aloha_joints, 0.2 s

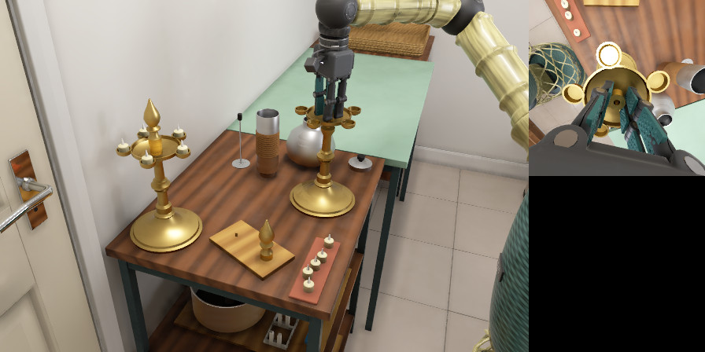R joints 131 51 76 112 120 98 13, 606 -209 258, -1 -1 -100, 73 -68 0, 23. Torso joints 397. Camera 412 822 727, 27 -80 -53, -95 -33 0
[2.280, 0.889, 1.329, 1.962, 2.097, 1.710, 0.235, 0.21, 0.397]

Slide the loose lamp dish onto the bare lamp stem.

[2.277, 0.891, 1.325, 1.968, 2.092, 1.703, 0.237, 0.12, 0.397]
